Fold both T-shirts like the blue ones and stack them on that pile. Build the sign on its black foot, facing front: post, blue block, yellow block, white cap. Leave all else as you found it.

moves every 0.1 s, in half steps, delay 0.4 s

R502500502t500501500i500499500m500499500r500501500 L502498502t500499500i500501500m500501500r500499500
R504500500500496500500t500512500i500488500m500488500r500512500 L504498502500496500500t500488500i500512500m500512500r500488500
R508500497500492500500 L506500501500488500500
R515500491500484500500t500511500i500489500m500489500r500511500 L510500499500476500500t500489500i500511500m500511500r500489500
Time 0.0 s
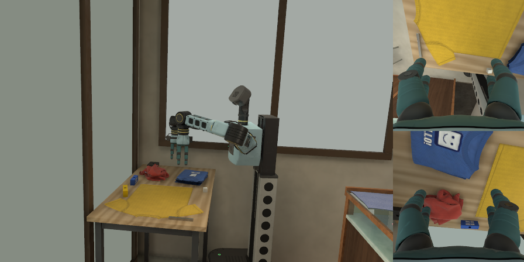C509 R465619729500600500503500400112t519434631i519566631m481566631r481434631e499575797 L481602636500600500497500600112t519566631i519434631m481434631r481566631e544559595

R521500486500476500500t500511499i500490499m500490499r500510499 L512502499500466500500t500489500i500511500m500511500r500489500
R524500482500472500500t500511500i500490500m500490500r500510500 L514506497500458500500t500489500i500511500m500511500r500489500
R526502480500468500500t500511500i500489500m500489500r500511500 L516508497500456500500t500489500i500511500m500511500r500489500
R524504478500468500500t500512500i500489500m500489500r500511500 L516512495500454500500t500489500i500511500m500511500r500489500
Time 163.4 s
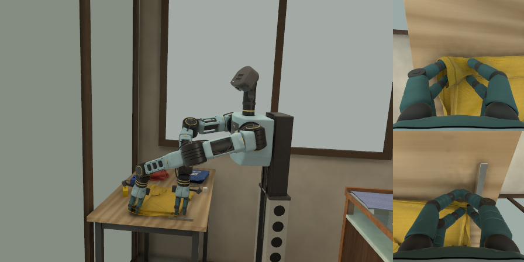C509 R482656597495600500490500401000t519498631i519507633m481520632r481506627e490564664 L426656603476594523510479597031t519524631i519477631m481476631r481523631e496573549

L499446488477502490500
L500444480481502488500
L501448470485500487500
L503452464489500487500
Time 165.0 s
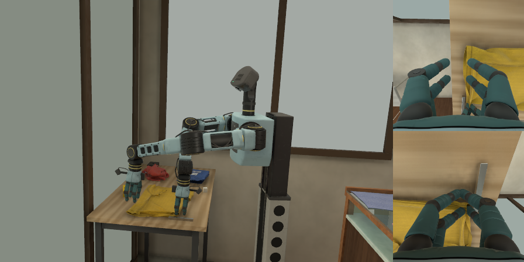C509 R482656597495600500490500401000t519498631i519507633m481520632r481506627e490564664 L426637587492600502510499599031t519523631i519477631m481476631r481523631e494562549

hold
hold
L504498504
hold
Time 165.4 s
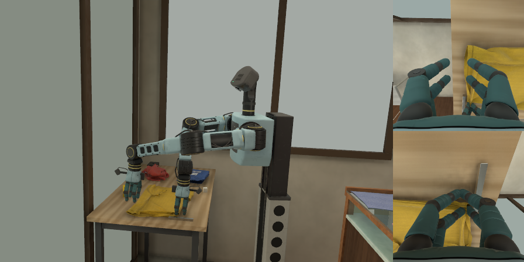C509 R482656597495600500490500401000t519498631i519507633m481520632r481506627e490564664 L426637587493600501510500599031t519523631i519477631m481476631r481523631e494562549

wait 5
R500490502
R496480504
R490468505500500498500
R483462507
R477460508500500496500
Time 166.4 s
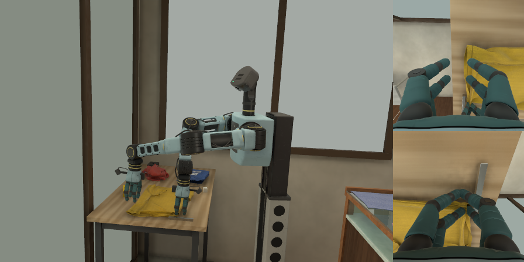C509 R482656597495600500490500401000t519498631i519507633m481520632r481506627e490564664 L426637587493600501510500599031t519523631i519477631m481476631r481523631e494562549

R469460507500500496500
R463464507
R459470507500500496500
R455474508
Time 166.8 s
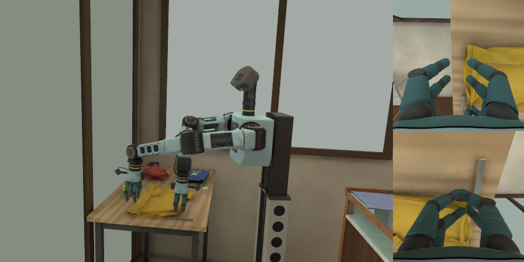C509 R480651598496600501490500401000t519498631i519507633m481520632r481506627e489561666 L426637587493600501510500599031t519523631i519477631m481476631r481523631e494562549

R453480508498500496500
R451486508e500502496
R451492508498500496500
R451500508
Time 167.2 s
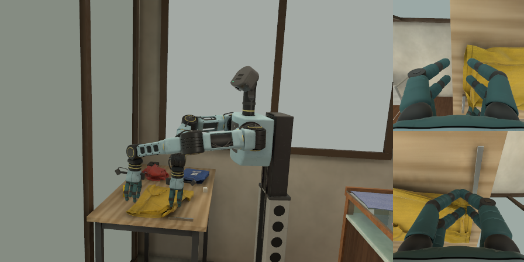C509 R474646598498600501490501401000t519498631i519507633m481520632r481506627e489560667 L426637587493600501510500599031t519523631i519477631m481476631r481523631e494562549

R451508508
R453516508
R455524508
R459530507
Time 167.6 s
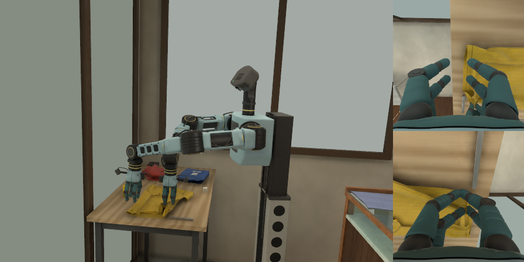C509 R466645599500600500490500401000t519498631i519507633m481520632r481506627e489561667 L426637587493600501510500599031t519523631i519477631m481476631r481523631e494562550

R465534507
R471536506
R478536504
R484532503
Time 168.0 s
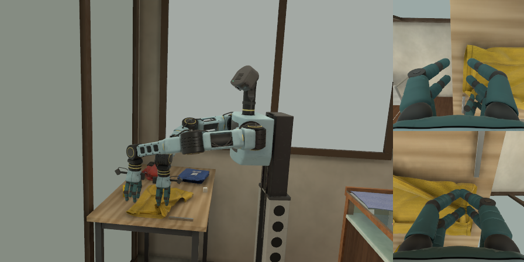C509 R459648600501600500490500401000t519498631i519507633m481520632r481506627e490565665 L426637587493600501510500599031t519523631i519477631m481476631r481523631e494562550

R490524503
R496516502
hold
hold
